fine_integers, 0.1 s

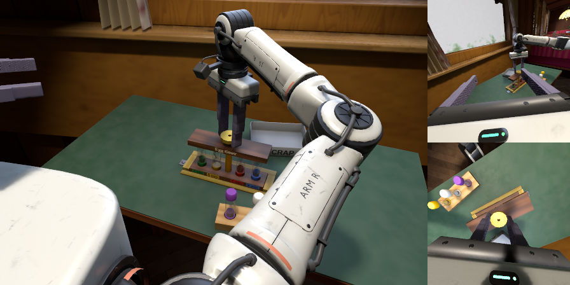R 552 -199 131, 0 0 -100, 72 69 0, 46. L 423 177 313, 65 -75 -13, -75 -66 2, 128. Base. Camera -40 -273 563, 78 15 -60, 19 -98 0
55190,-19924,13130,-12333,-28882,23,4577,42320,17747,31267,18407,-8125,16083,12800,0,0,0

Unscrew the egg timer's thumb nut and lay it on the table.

55188,-19924,13127,-5659,-30895,26,3262,42320,17743,31267,18407,-8124,16083,12800,-14,0,-1
